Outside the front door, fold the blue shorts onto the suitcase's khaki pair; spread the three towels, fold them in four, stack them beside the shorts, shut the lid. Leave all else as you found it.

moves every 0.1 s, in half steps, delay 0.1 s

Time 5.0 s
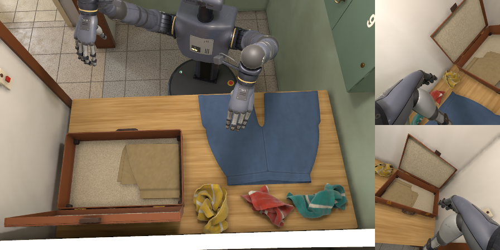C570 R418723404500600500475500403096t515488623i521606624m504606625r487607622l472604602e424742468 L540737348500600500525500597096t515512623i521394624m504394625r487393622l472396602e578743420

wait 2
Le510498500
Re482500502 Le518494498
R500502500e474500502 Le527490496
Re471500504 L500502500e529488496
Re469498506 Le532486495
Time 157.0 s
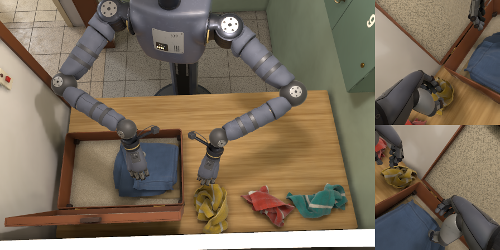C570 R455798313500600500525500403046t515516624i521577625m504578625r488578622l473580609e381746381 L518806307500600500533500594021t515469623i521434625m504432625r488430622l472428609e595736365

R516496533500498500500e496498502 L578528502500468500500t500504500i500498500
R519494532500496500500e497494501 L578526502500468500500
R518494531 L575526503500468500500
R514496526500498500500 L562522501501474498500
R509498518 L545516501501482498500
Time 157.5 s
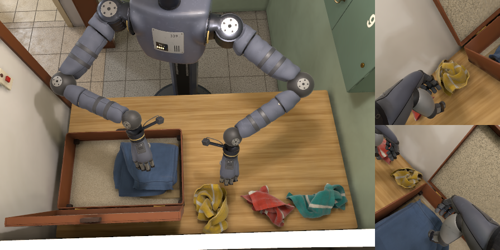C570 R459797321500600500527500404046t515516624i521577625m504578625r488578622l473580609e380746381 L539813308499600500504500600029t515475624i521431625m504431626r488430622l472428609e603737374

R503500509 L522508500
R501500503
hold
hold
L501504498497506501500
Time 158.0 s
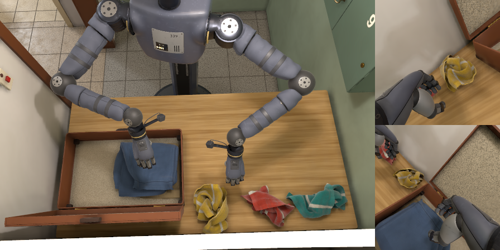C570 R460797323500600500527500404046t515516624i521577625m504578625r488578622l473580609e380746382 L543815308500600500498500600030t515475624i521431625m504431626r488430622l472428609e605737376

L503512495497514501500
L504522493497522501500
L505528489494528501500
L506530487493530503500
L508528488493532503500
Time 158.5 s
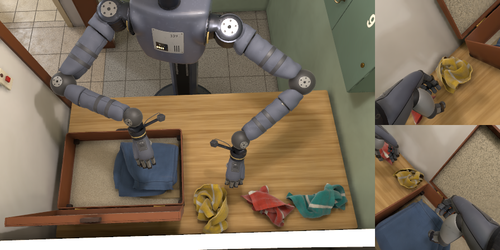C570 R460797323500600500527500404046t515516624i521577625m504578625r488578622l473580609e380746382 L544820306499600497516503599030t515475624i521431625m504431626r488430622l472428609e605738378

L507528490493532503500
L505530489494530501500
L505530489496530502500
L505530489496532502500e487490479
L503530488493532503500e481484470
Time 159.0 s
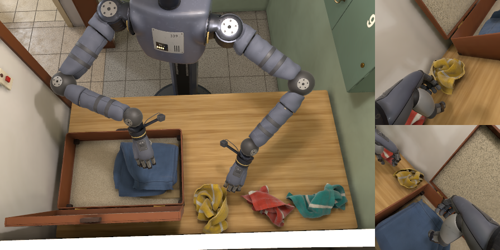C570 R460797323500600500527500404046t515516624i521577625m504578625r488578622l473580609e380746382 L546828303496600493544508589030t515475624i521431625m504431626r488430622l472428609e605739377

L503528488493530503500e476478464
L504526491496522502500
L503522492497514501500
L499522494
L498522496
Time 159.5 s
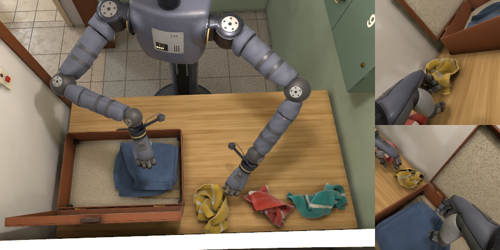C570 R460797323500600500527500404046t515516624i521577625m504578625r488578622l473580609e380746382 L546835300492599490562512578030t515475624i521431625m504431626r488430622l472428609e599734368

L497524498
L497522498
L497522498
L497522498
L497520498
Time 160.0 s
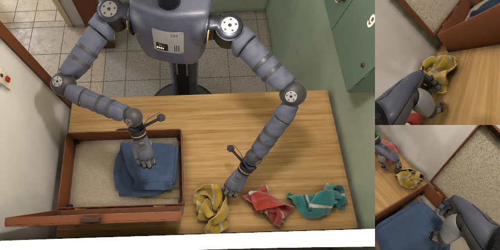C570 R460797323500600500527500404046t515516624i521577625m504578625r488578622l473580609e380746382 L545841299492599491562512578030t515475624i521431625m504431626r488430622l472428609e596739366

L497520498
L497518498
L497512498
hold
hold
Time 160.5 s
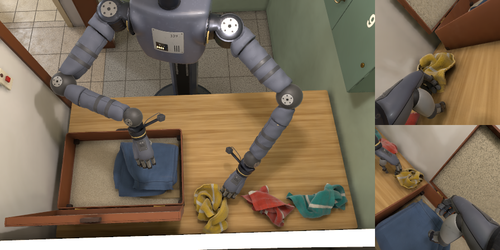C570 R460797323500600500527500404046t515516624i521577625m504578625r488578622l473580609e380746382 L545845298492599490562512578030t515476624i521431625m504431626r488430622l472428609e594743366

hold
L499504497497500501500t500497501i500504500m500505500r500504500l500504500
L498504496t500496501i500505500r500505500l500505500
L498504496496500502500t500495500i500505500m500506500r500505500l500505500
L496506495495500504500t500493500i500505500m500506500r500505500l500505500
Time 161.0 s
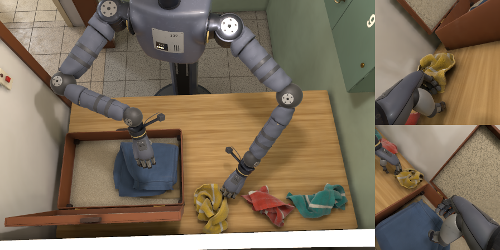C570 R460797323500600500528500404046t515516624i521577625m504578625r488578622l473580609e380746382 L544845298492599489561513578024t515474625i521434625m504436626r488434622l472432609e594743366

L499506494494500506500t501493500i500505500m500506500r500505500l500505500
L499506494494500506500t500494500i500505500m500506500r500505500l500505500
L496506495493500507500t500493500i500506500m500506500r500505500l500505500
L496506495493500507500t500494500i500506500m500506500r500505500l500505500
L498506496495500504500t500494500i500506500m500506500r500505500l500505500
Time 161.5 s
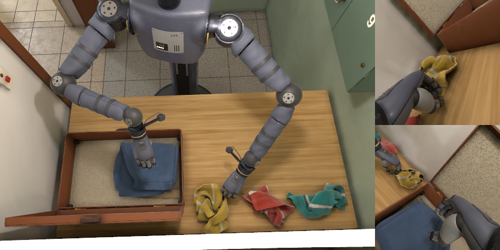C570 R460797323500600500527500404046t515516624i521577625m504578625r488578622l473580609e380746382 L543845297487598484561521577007t515466625i521442626m504445626r487441622l472439609e596748369

L496504495t500494500i500506500m500506500r500505500l501505500
Lt500494499i500506499m500506499r500505500l501505500
L499502497t500493500i500507499r500505500l500505500
Lr500505500l500505500
Lt500494500r500505500l500505500
